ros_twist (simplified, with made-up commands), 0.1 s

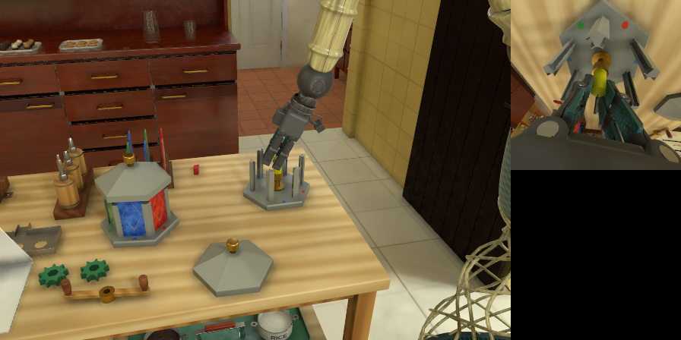R 667 -243 105, 41 -1 -91, 6 100 1, 21. Camera 682 757 641, 3 -87 -50, -100 -3 0

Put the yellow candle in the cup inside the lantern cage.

twist: {linear: {x: 0.007, y: 0.005, z: 0.000}, angular: {x: 0.04, y: 0.07, z: 0.00}}
gripper: {position: 0.036}
